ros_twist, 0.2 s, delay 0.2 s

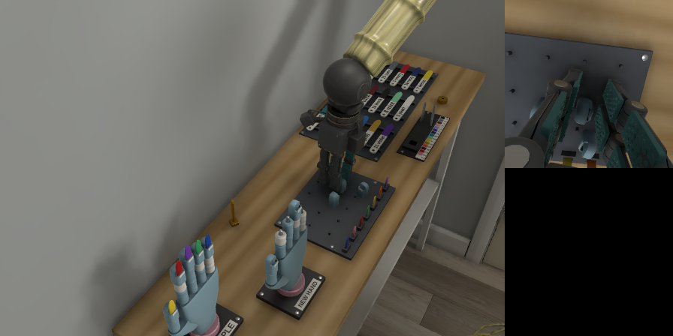R 584 120 34, 2 1 -100, 5 -100 -1, 27. Camera 106 793 791, 55 -50 -67, -70 -72 -3

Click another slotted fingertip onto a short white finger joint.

twist: {linear: {x: 0.000, y: 0.000, z: 0.000}, angular: {x: 0.00, y: 0.00, z: 0.00}}
gripper: {position: 0.027}
